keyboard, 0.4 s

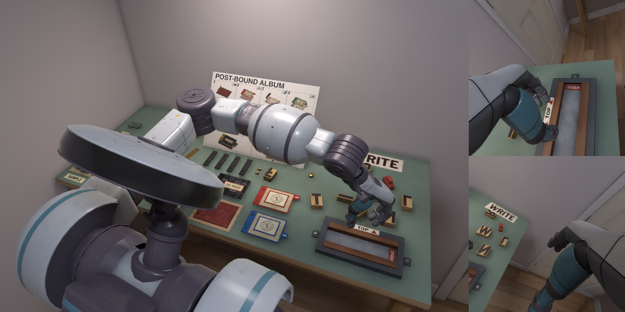R 548 516 467, 0 100 0, 50 0 87, 119, tips 21 -14 152, 30 130 154, 6 130 155. L 315 730 579, -14 99 -3, -96 -14 -22, 51, tips 21 -22 153, 29 -93 154, 6 -94 154. Camera 817, -4 64 77, 100 6 0

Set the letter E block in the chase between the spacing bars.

L> d8 r1 w33 e27 l3
